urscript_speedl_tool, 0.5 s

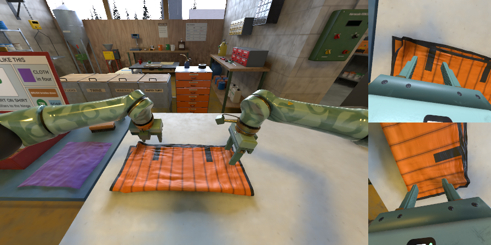R 175 366 313, -17 99 2, 6 -1 100, 60. L -138 363 393, 0 94 33, 100 0 0, 60. Base. Head 0 35. Camera 467, 0 57 82, 100 0 0

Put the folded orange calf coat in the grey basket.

speedl(in_tool([0.050, -0.072, 0.009, -0.14, 0.05, 0.61]), a=5) # right
rq_move(115) # right
speedl(in_tool([0.017, 0.058, 0.017, 0.00, -0.12, 0.00]), a=5) # left
rq_move(116) # left
set_base([0.000, 0.000, 0.000])
set_head([0.00, 0.00])
